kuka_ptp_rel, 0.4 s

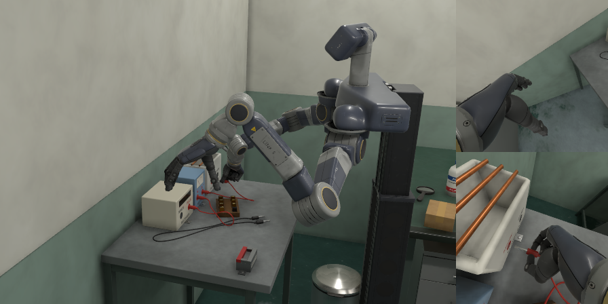R joints 58 68 -105 88 39 -87 154, 505 -364 44, 38 9 -92, -26 -94 -20, 3, tips 18 34 106, 18 58 108, 7 45 63, -10 43 56, -22 42 51. L joints 69 80 -37 82 67 -102 -3, 482 468 384, 0 0 -100, -100 0 0, 96, tips 15 12 123, 21 -106 124, 4 -106 125, -13 -107 122, -28 -104 102. Torso joints 627. Base. Camera 269 1621 874, 10 -94 -32, -99 -12 2

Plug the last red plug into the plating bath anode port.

R: PTP_REL {A1 -0.12, A2 -1.02, A3 -0.26, A4 -0.97, A5 -0.70, A6 0.89, A7 0.35}
R: GRIP(0.0)
